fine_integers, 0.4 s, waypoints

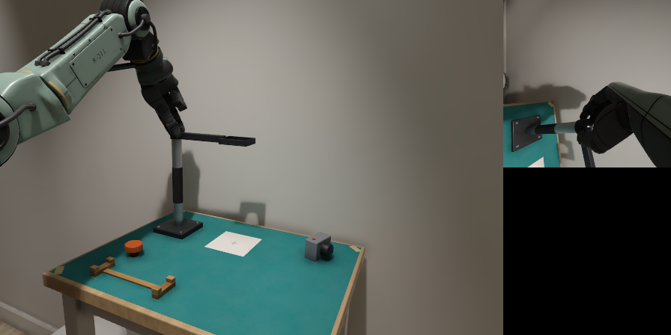R 671 53 258, 27 -34 -90, 79 62 1, 20, tips 19 37 149, 31 76 150, 8 76 150, -14 51 67. Camera 36 -457 347, 88 42 -22, 44 -90 3
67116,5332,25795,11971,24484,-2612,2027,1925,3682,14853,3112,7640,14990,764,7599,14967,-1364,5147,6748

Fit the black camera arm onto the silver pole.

67134,5306,25768,11778,24566,-2573,2282,1933,3579,14851,3132,7837,14995,794,7805,14998,-1360,5071,6792
